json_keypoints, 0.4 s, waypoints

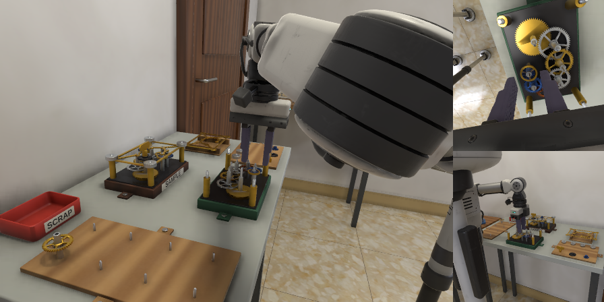R 560 -35 92, 0 0 -100, 100 0 0, 33. Base. Camera 470 513 294, 25 -91 -33, -96 -29 6
{"arm": {"points": [559.5, -35.4, 212.2, 533.6, -35.3, 92.1, 586.5, -35.3, 92.3]}, "base": [0.0, 0.0, 0.000]}

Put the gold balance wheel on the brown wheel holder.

{"arm": {"points": [560.2, -35.9, 184.7, 534.1, -35.5, 64.6, 586.9, -35.5, 64.7]}, "base": [-0.1, -0.1, 0.000]}
